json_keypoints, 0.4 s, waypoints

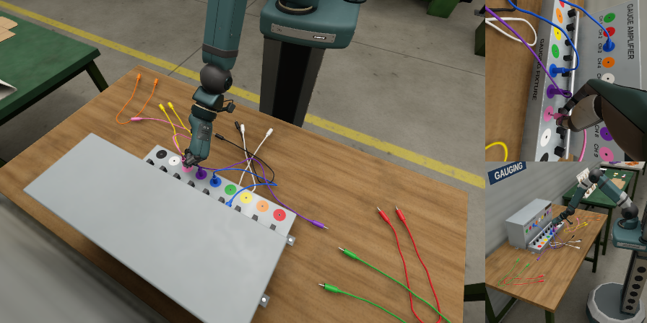R 645 -142 905, 23 -55 -80, 87 49 -9, 0, tips 13 36 125, 16 57 127, 6 45 63. Camera 929 135 1447, -51 -20 -83, -35 94 -1
{"arm": {"points": [617.4, -75.7, 1001.3, 636.2, -147.1, 906.2, 653.7, -137.2, 904.4], "thumb": [13.4, 35.9, 125.0], "index": [15.7, 57.4, 126.6], "middle": [6.3, 44.6, 63.5]}}

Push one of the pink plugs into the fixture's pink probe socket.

{"arm": {"points": [617.5, -76.1, 1004.5, 636.3, -147.8, 909.6, 653.7, -138.0, 907.8], "thumb": [15.5, 43.9, 123.0], "index": [16.8, 48.5, 123.6], "middle": [6.6, 44.5, 63.7]}}
